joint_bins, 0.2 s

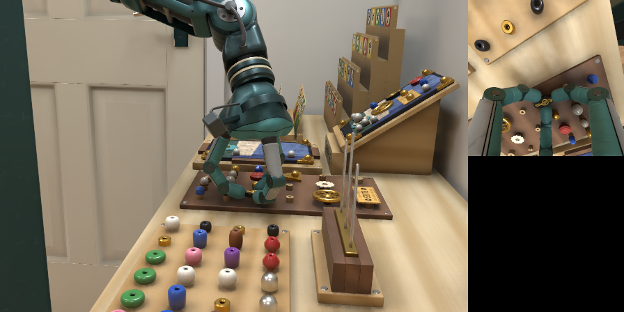R joints 48 -15 86 -38 -46 -116, 200 -205 4, 0 0 -100, 1 100 0, 20, tips 0 -18 137, 16 9 137, -16 9 136. Torso joints 827. Base. Camera -110 -777 248, 42 86 -27, 90 -44 2

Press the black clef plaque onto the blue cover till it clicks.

128 128 128 128 128 128 30 128 126 128 128 128 127 127 128 127 128 128 128 128
